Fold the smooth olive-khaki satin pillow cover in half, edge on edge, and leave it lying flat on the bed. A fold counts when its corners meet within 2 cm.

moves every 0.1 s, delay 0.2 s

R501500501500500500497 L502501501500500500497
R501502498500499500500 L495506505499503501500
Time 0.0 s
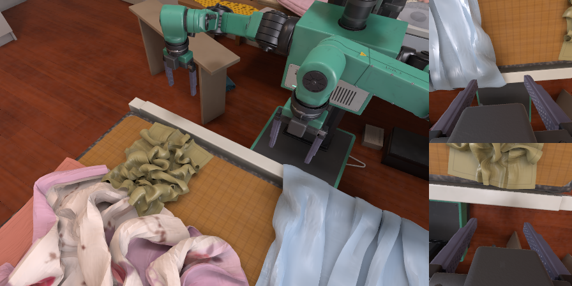C552 R472646422500600501415499553080e505617482 L544629344500600500415500553080e618581326

R497507495500498500495 L484515511498508503495
R493511493500496500500 L472526519498514505500
R490514491500495500495 L464533525497518506495
R490515489499494500500 L460536528496520507500
R490516489499495501495e490497490 L459537530496521508495
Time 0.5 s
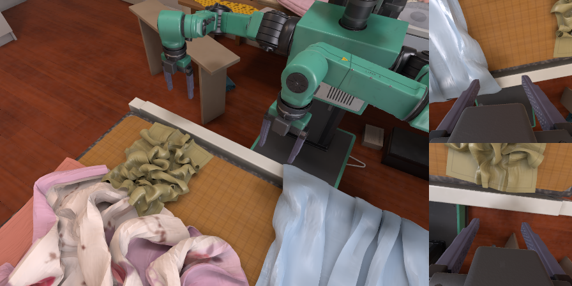C552 R469650419500600501412500548067e503616481 L533638351495600497426498567067e609585328

R491515489500495501500 L459538530496521508500
R491515489500494500495 L459538530496521508495e461518521
R491516488499494500500 L459537530496521508500e463518524
R491516488499494501495e489496488 L459537530496521509495
R491515489499494501500 L459537529496521509500
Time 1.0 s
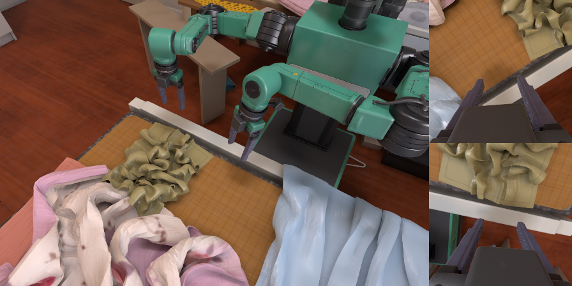C552 R463659412500600501408500539057e499614477 L510658367481598494457497590057e590593336

R490515489499494500500 L459537529496521509500
R492514491499495500500 L464532525496518508500
R494510493499497500500 L473525519497514506500
R498505496500498501500 L484515512498509504500
R500502498500499501497 L494506505499504503497
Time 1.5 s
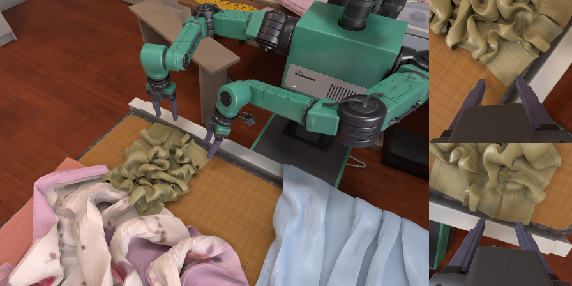C552 R457666407500600500405500530052e495611473 L490675381468595497490500599052e577604349

hold
R502500501500500500497
hold
hold
hold
hold
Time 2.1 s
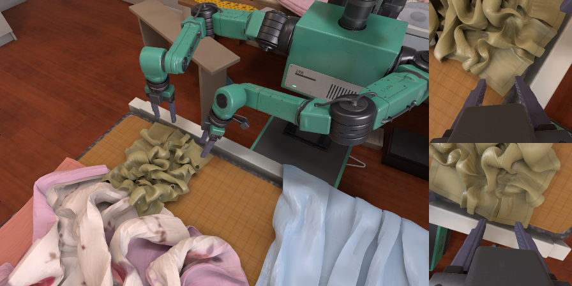C552 R457667407500600500404500529049e495611473 L488677382465594497493500600049e577605351

R503500500 L503501500
R504500500 L504501500
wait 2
R502500501 L502502500
L502511499500500499500
L502520499
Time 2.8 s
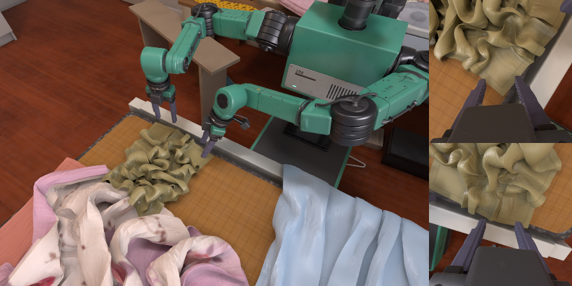C552 R457667407500600500404500529049e495611473 L488677382465594497493500600049e577605350

L502523500
L502520500
L502515500
L502510500e499515509
L503505500
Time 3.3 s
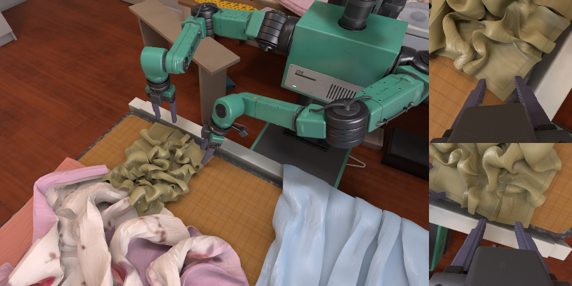C552 R457667407500600500404500529049e495611473 L488688382466594498493500600049e576611353

hold
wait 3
L503502500500500500490
L502502500500500500490
L501502500500500500490
L500502500500500500490
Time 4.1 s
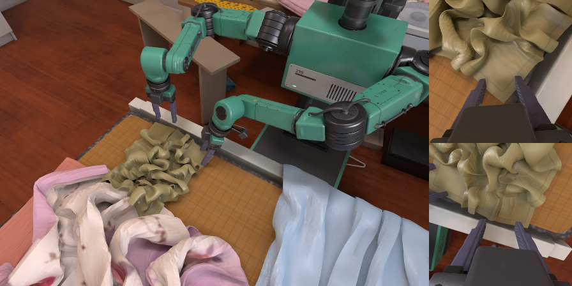C552 R457667407500600500404500529049e495611473 L488688382466594498493500600040e576613353

L500502500500500500490
L501501500500500500490
L501501500500500500490
L500501500500500500490
L500501500500500500490
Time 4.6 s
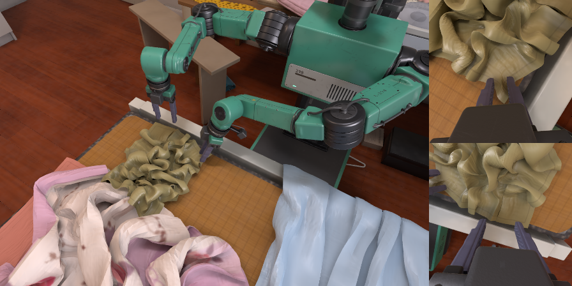C552 R457667407500600500404500529049e495611473 L487688382466594498493500600020e576613354

L501501499500500500494
L502502499500500500495
hold
hold
Le502524510
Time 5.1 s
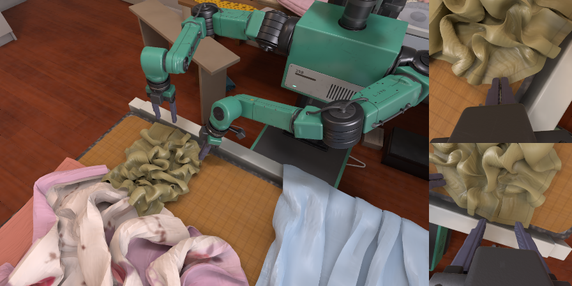C552 R457667407500600500404499529049e495611473 L486688381466594498493500600003e576613354

R502499501 L503500500e504537514
R502493500e496490495 L504495499e502519513
R502484500e496481495 L503486500e497492511
R502477501e496475495 L503477500e495479508
R502474501e496473495 L503473500e495477507
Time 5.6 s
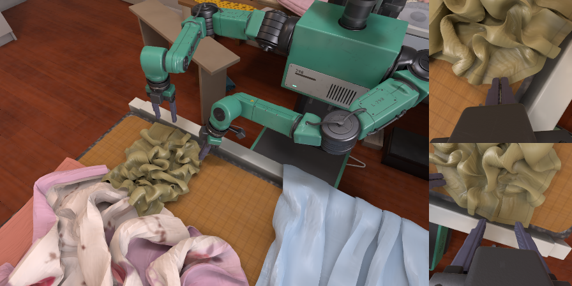C552 R457665406500600500404500529049e495609473 L486686381466594498493500600002e578620356

R502477501e496474495 L503477500e495479508
R503480501e496474495 L503480500e495480509
R503480501e496474495 L503480500e495480510
R502482500e496473495 L503482500e495480511
R502489500e496476495 L503489500e495484511
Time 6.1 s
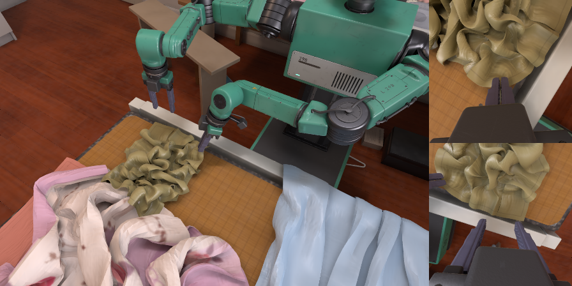C552 R457652407500600500404500529049e495598473 L486673381466594498493500600002e578608355

hold
hold
hold
hold
hold
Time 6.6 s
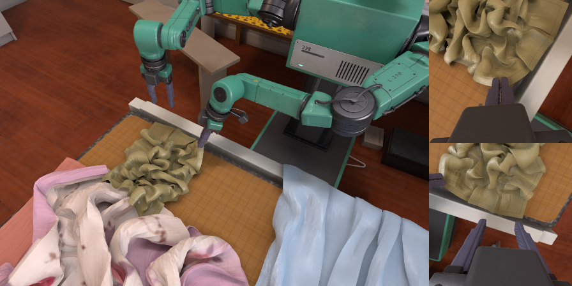C552 R457648407500600500404500529049e495593473 L486670381466594498493500600002e578604355

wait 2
Re496502494
Re497507494
Re497510492
Re498510493
R503500502e498512491
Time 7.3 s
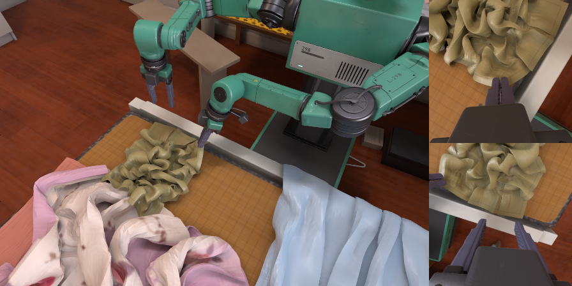C552 R457648406500600500404499529049e495598472 L486669381466594498493500600002e578604355

Re499514491
Re500516489
Re500518487
R500501494500499500500 L506493502501500500500
R495502486500497499500 L511481505502500501500
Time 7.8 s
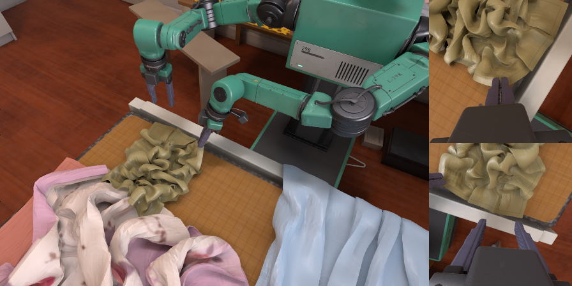C552 R457648407500600500404500529049e497609468 L486669381466594498493500600002e578604355

R491503480500496499500 L516471506503500502500
R489503478499496500500e481474482 L519467507503499502500
R485503478499496501500e484484476 L520464508503499501500
R482504473499495501500e488506463 L522459510504499501500
R483504468499495501500 L524455511504499502500
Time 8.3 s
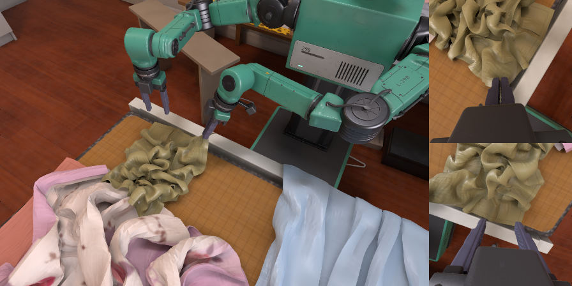C552 R452650397501600501403501524049e489599461 L493657384464593501492496600002e583602347

R490505464499494501500 L524453510504500502500
R497506464499493501500 L523451508504500502500e503485492
R504506466499493501500 L521452507505499501500
R510506469499494501500 L519454506504499501500
R514507473499495501500 L517455505503500501500
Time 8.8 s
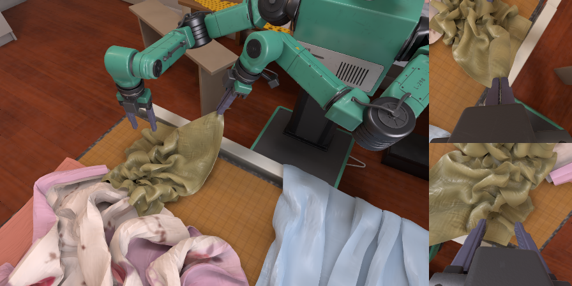C552 R446653378501600500401501512049e487607440 L505629389460591508491487599002e588596339

R517507475499495500500 L515456504503500501500
R520507476499494500500 L513457503503499501500
R523507476499494500500 L513457502503499501500
R526507477499495501500 L512456501503499501500e494478503
R529507477500495501500 L512456501503500501500e500469500
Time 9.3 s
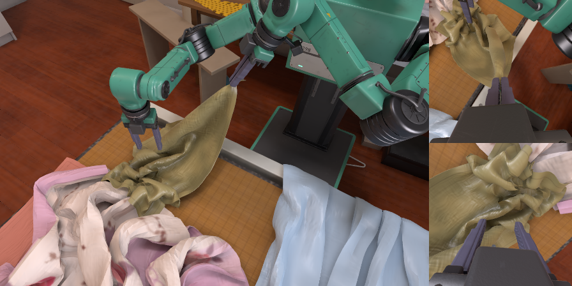C552 R453656365501600500400501503049e489611430 L511608390457590512490482598002e587588338

R530508477500495500500 L511457501503500501500e500470501
R530507477500495500500 L511457500503499501500e502468502
R531508477500495500500 L512457501503499501500e503469503
R530507478499495500500 L512457501e502472505
R527507480499495500500 L510462500502500501500e503473506
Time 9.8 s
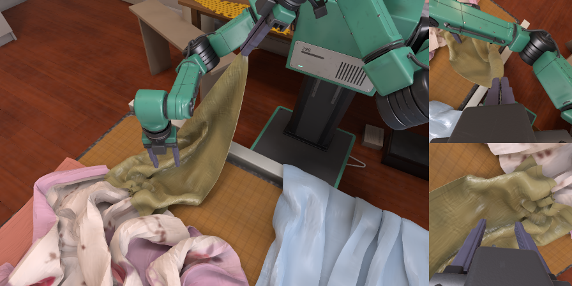C552 R467660352500600500400500494049e493614421 L516585390455588516489477597002e590571337

R522506483500496500500 L508468501502500501500e505477505
R517504488500497500500 L507476500502500501500
R512502492 L506485501502500501500
R507501497499499500500 L503493501
hold
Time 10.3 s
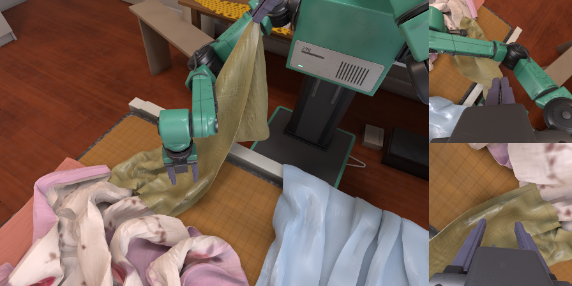C552 R478663343500600500401500486049e497616415 L520567390454587519489474596002e593561338

hold
R501500501
hold
hold
R501500501 L503501501
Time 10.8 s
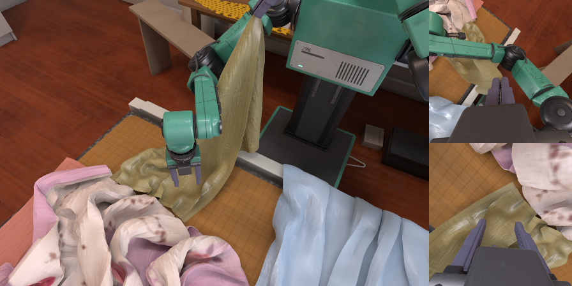C552 R479663342500600499401500486049e497616415 L520566390454587519489473596002e593561338

hold
hold
L502500501
hold
hold
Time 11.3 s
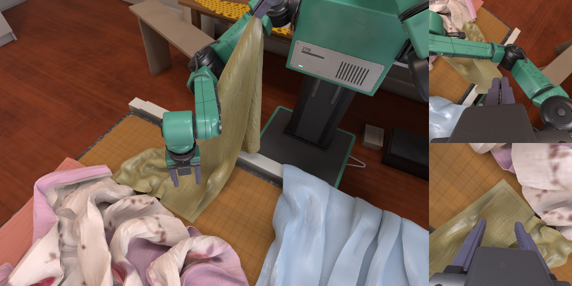C552 R479663342500600499401500486049e497616415 L521566390454587519489473596002e593561338

hold
hold
hold
hold
hold
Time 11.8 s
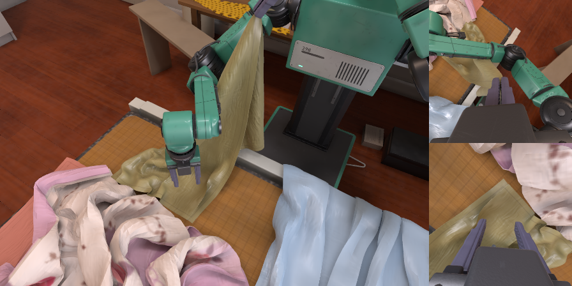C552 R479663342500600499401500486049e497616415 L521566390454587519489473596002e593561338

hold
hold
hold
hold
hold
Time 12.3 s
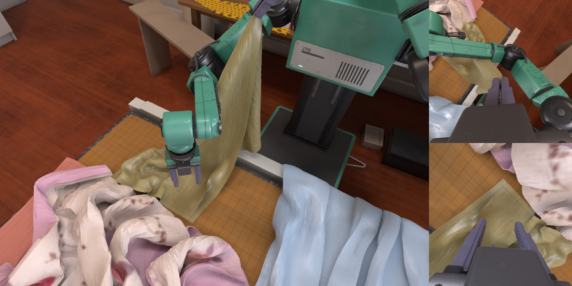C552 R479663342500600499401500486049e497616415 L521566390454587519489473596002e593561338

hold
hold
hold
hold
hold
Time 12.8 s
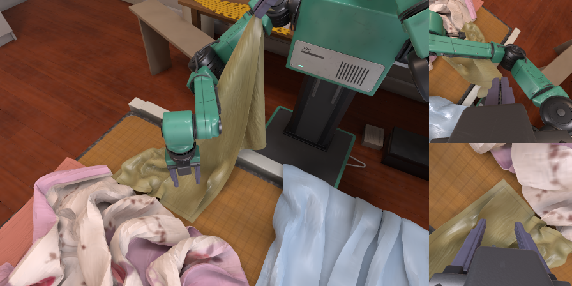C552 R479663342500600499401500486049e497616415 L521566390454587519489473596002e593561338

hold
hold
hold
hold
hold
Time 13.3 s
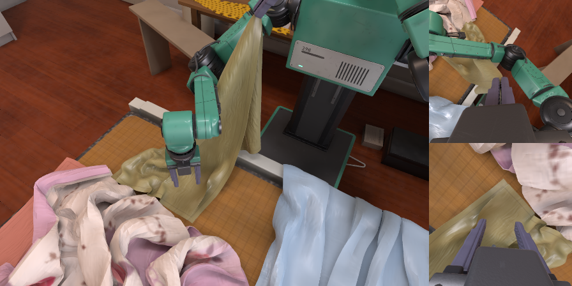C552 R479663342500600499401500486049e497616415 L521566390454587519489473596002e593561338

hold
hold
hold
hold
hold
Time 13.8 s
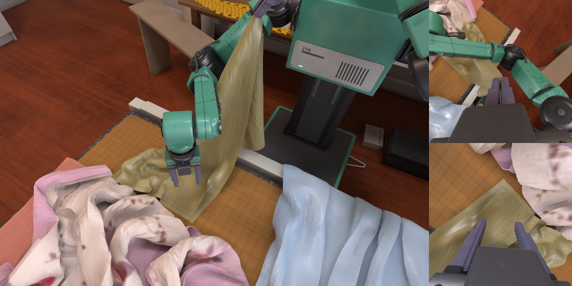C552 R479663342500600499401500486049e497616415 L521566390454587519489473596002e593561338

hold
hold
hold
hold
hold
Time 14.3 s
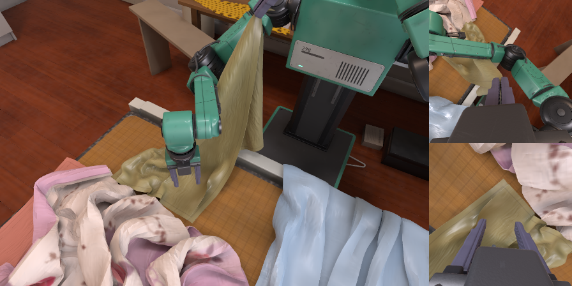C552 R479663342500600499401500486049e497616415 L521566390454587519489473596002e593561338

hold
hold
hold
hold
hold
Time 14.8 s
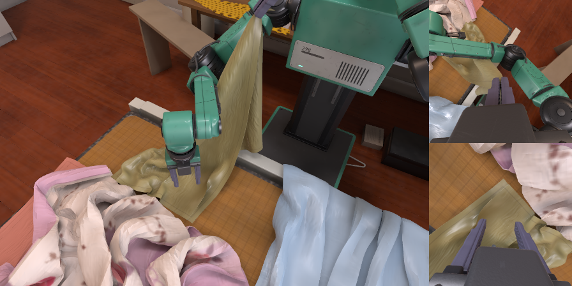C552 R479663342500600499401500486049e497616415 L521566390454587519489473596002e593561338

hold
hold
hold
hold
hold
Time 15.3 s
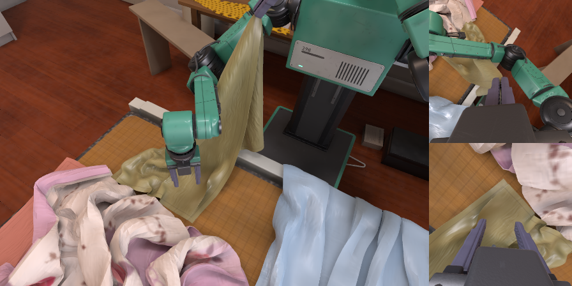C552 R479663342500600499401500486049e497616415 L521566390454587519489473596002e593561338

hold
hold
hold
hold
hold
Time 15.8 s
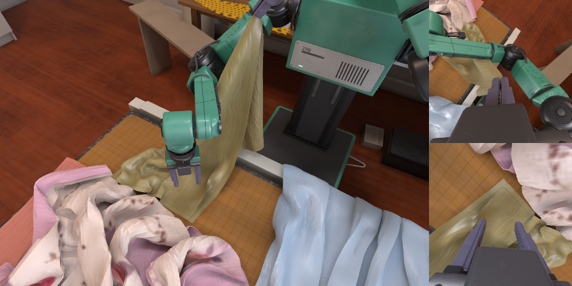C552 R479663342500600499401500486049e497616415 L521566390454587519489473596002e593561338

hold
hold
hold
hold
R503504499500496500500
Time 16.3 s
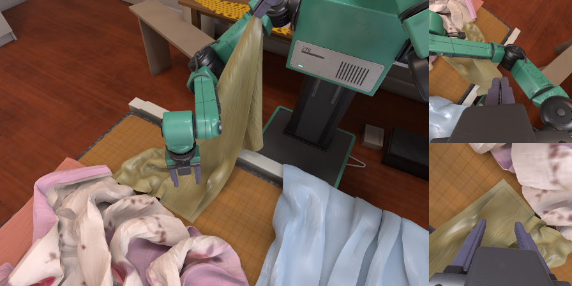C552 R479663342500600499401500486049e497616415 L521566390454587519489473596002e593561338

R504509496500491500497
R505513492501486500500
R506515490500483500500
R506516490500482501500
R507516491499482501496
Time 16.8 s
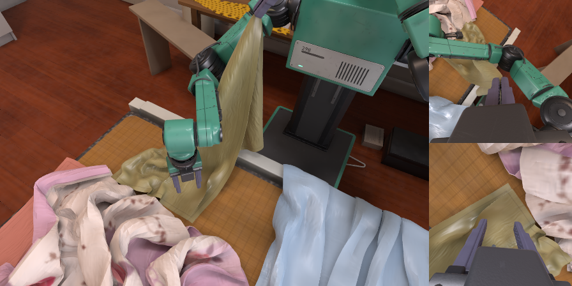C552 R480668339501600500405501468046e498616412 L521566390454587519489473596002e593561338

R507516491500482500500
R507517490500482500500
R506516490500483500500
R506516491499483500496
R507516492499482500500
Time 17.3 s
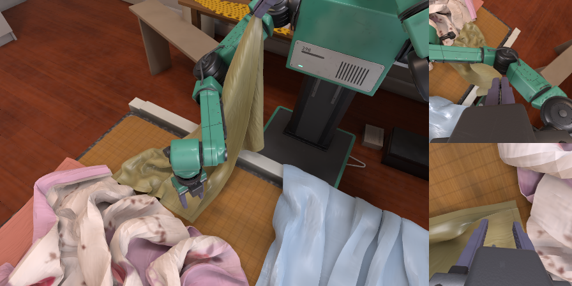C552 R483677333501600501421501439042e501616406 L521566390454587519489473596002e593561338

R506515493500483501500
R505515496500489501500
R504515499500495500500
R503513501
R503509502
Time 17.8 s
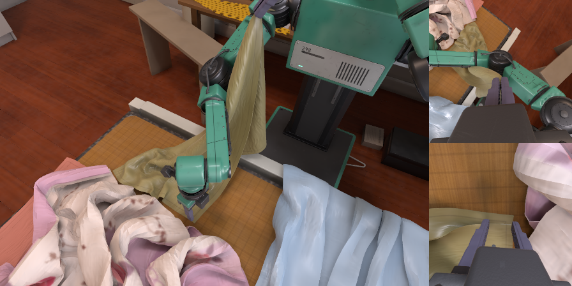C552 R485686329501600501438501422038e505616401 L521566390454587519489473596002e593561338

R503505503
hold
hold
R502500502
hold
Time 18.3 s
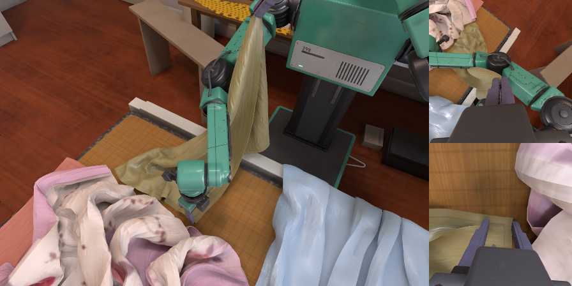C552 R485688329501600501438501422038e506616400 L521566390454587519489473596002e593561338

hold
hold
hold
R503501503
R503502503
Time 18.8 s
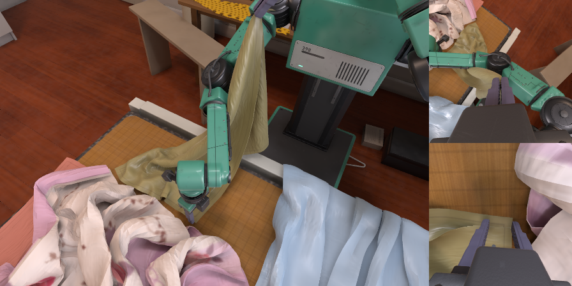C552 R485688329501600501438501422038e506616400 L521566390454587519489473596002e593561338

hold
hold
R502502503500500500500
R503503503500500500490
R503502504
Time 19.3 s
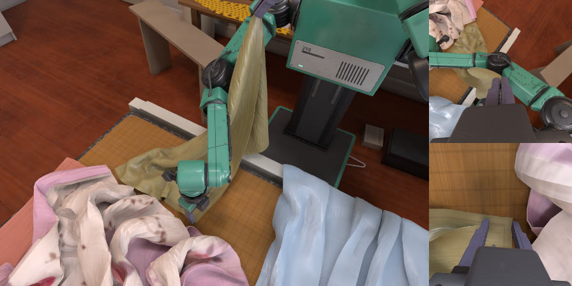C552 R485688329500600501438501422038e506616400 L521566390454587519489473596002e593561338

R503502505500500500490
R503503505500500500490
R503503505500500500490
R503502505500500499491
R503502506501500499491
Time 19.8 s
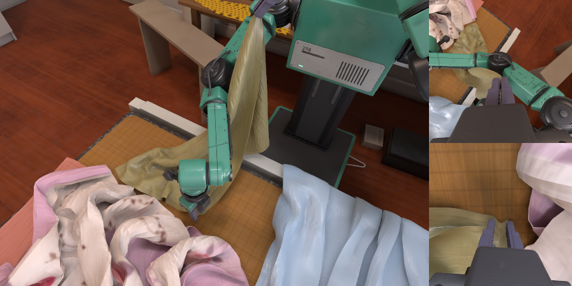C552 R485688330500600500438500422019e506617402 L521566390454587519489473596002e593561338

R503503506501500500495
R504503505500500500495
R504503505
R503503505
R502503505501500500500
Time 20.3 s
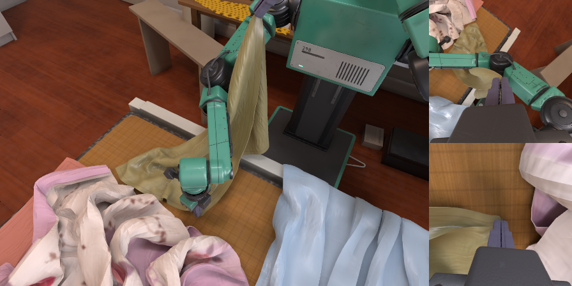C552 R486688331500600500438500422000e505618403 L521566390454587519489473596002e593561338

hold
hold
hold
hold
hold
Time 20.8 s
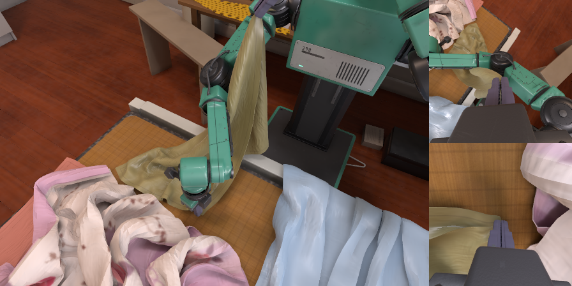C552 R486688331500600500438500422000e505618403 L521566390454587519489473596002e593561338

hold
hold
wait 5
R502498504501500500508 L507501497499501499500
R502493504501501500512 L513501493497502498500e504496499
R502488503500503500500 L518500491496503497500e511490497
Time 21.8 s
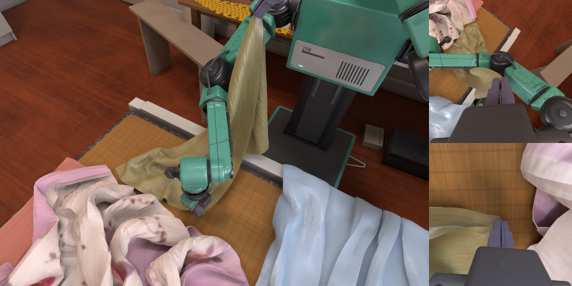C552 R486688331500600500438500422000e505618403 L521566390454587519489473596002e593561338

R502485503499506500506 L519500491496504497500e511489498
R502487504500511500500 L517500492496504497500e509492499
R502490504500515500505 L514500493497503498500e505494500
R503491504500517500500 L513500494498502498500e504495500
R504491505500518500505 L513501494498502498500e503495501
